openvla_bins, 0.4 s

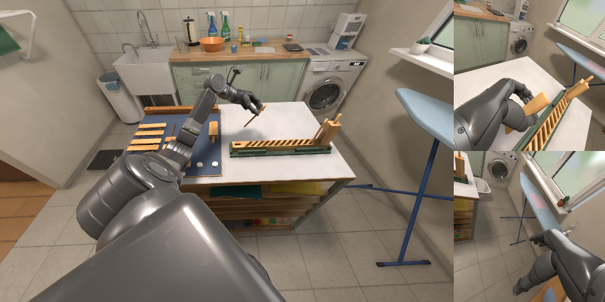R 532 283 31, 2 66 75, 74 -51 43, 96, tips 15 -12 123, 21 106 124, 4 106 125, -13 107 122, -28 104 102. L 139 -177 674, 67 73 16, -46 57 -68, 27, tips 15 -26 124, 23 -68 125, 6 -68 125, -10 -42 56, -22 -42 51. Base. Head 48 48. Camera 1412, -2 -66 -75

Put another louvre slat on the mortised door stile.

128 128 128 128 128 128 255 128 128 128 128 128 128 128 128 128 128 128 128 128 128 128 201 134 114 110 176 111 32 128 128 128 128 128 128 128 128 128 128 128 128 128 128 128 128 128 128 128 128
